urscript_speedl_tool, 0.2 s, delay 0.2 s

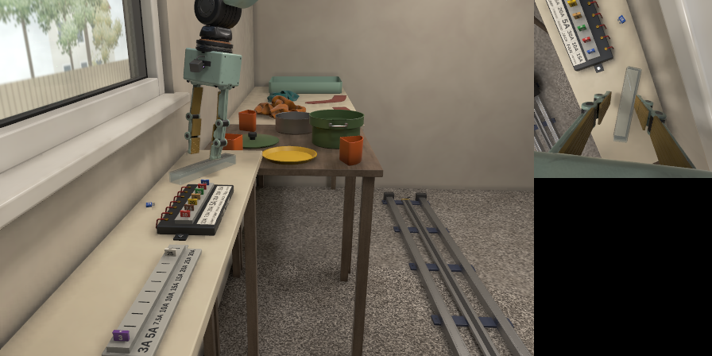R -163 299 1111, -14 99 -7, -84 -8 54, 59. Camera 376, 0 33 95, 100 1 0

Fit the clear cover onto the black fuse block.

speedl(in_tool([-0.002, 0.008, 0.018, 0.00, -0.04, 0.03]), a=5)
rq_move(169)
